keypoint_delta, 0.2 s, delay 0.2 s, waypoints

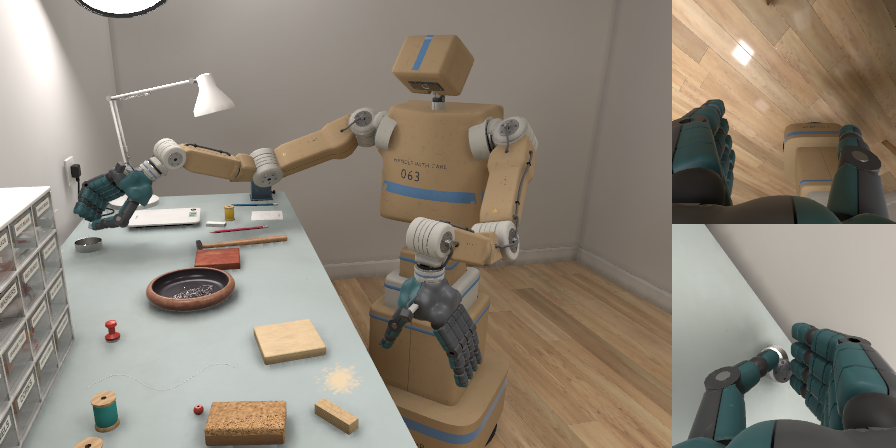R -655 425 1372, -71 60 -37, -70 -55 46, 16, tips 0 -21 179, 43 21 183, 14 21 183, -14 21 183, -43 21 183. L 202 599 989, 5 100 7, -84 1 54, 156, tips 0 97 180, 43 -93 183, 14 -93 183, -14 -93 183, -43 -93 183. Camera 1277, 0 30 95, 100 -1 0

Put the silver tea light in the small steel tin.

R489507495497497501503502497t500502499i500498499m500498499r500498499l500500500 L502499501497500498497501498
